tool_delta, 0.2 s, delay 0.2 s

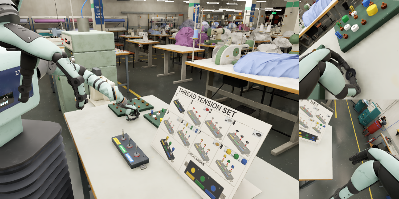R -154 112 292, 0 100 0, 99 0 -15, 81, tips 13 -10 103, 18 89 104, 3 90 105. L -101 539 1039, 6 99 -12, -80 -2 -59, 11, tips 15 -22 90, 15 -55 91, 5 -37 56. Base. Camera 1336, 0 37 93, 100 1 0

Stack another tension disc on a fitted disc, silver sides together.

R501500500 L501500488500500500489t500498499i500504499m500500498 B500500500
